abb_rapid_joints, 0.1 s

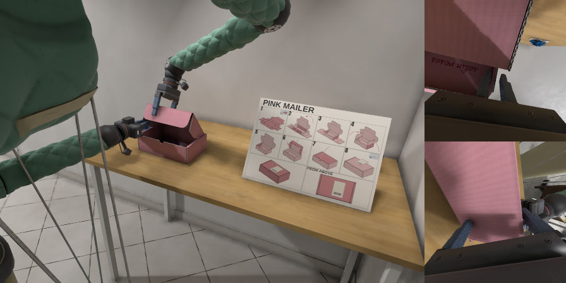R joints 79 13 -113 82 110 -73 -25, 668 89 146, -46 3 -89, -88 4 46, 108. L joints -20 2 -10 111 -55 -8 54, 630 153 113, 100 -6 -7, 6 100 -1, 20. Torso joints 911. Base. Camera -229 -554 562, 82 37 -44, 43 -90 3
T_ROB_R: MoveAbsJ [78.8,13.1,-112.9,81.9,109.5,-72.7,-24.6], vmax, fine, tool0;
T_ROB_R: g_MoveTo 107.8;
T_ROB_L: MoveAbsJ [-19.5,1.6,-9.9,110.6,-55.4,-8.1,54.3], vmax, fine, tool0;
T_ROB_L: g_MoveTo 20.2;
Set_torso [911.0];
Set_base [0.0,0.0,0.0];

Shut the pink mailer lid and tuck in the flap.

T_ROB_R: MoveAbsJ [78.5,13.0,-112.9,81.6,109.8,-72.8,-24.6], vmax, fine, tool0;
T_ROB_R: g_MoveTo 107.2;
T_ROB_L: MoveAbsJ [-21.8,6.7,-12.1,113.8,-51.9,-11.8,54.2], vmax, fine, tool0;
Set_base [0.1,0.0,0.0];
